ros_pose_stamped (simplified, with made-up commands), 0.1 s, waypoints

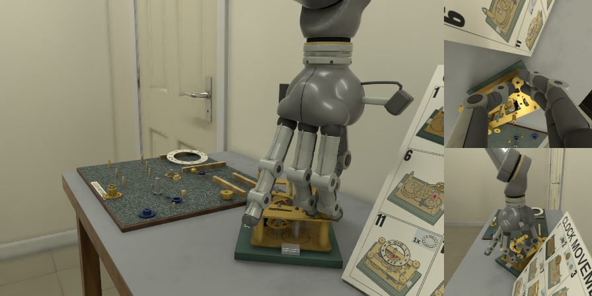R 604 -72 87, 0 1 -100, -94 -35 0, 9, tips 0 -18 175, 30 8 177, 0 15 177, -30 106 171. Base. Camera 267 -438 267, 45 86 -22, 89 -46 1
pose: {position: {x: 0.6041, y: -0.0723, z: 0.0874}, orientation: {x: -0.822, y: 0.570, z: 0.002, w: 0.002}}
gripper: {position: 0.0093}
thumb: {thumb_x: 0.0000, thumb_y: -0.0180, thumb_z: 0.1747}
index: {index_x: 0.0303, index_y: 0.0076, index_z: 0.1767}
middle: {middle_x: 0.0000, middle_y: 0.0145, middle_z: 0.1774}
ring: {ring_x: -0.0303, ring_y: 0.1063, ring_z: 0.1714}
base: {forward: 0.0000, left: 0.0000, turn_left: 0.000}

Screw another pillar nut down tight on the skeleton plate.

pose: {position: {x: 0.6068, y: -0.0715, z: 0.0873}, orientation: {x: -0.720, y: 0.694, z: 0.001, w: 0.000}}
gripper: {position: 0.0000}
thumb: {thumb_x: 0.0000, thumb_y: 0.0052, thumb_z: 0.1632}
index: {index_x: 0.0303, index_y: -0.0089, index_z: 0.1686}
middle: {middle_x: 0.0000, middle_y: -0.0063, middle_z: 0.1684}
ring: {ring_x: -0.0303, ring_y: 0.1079, ring_z: 0.1704}
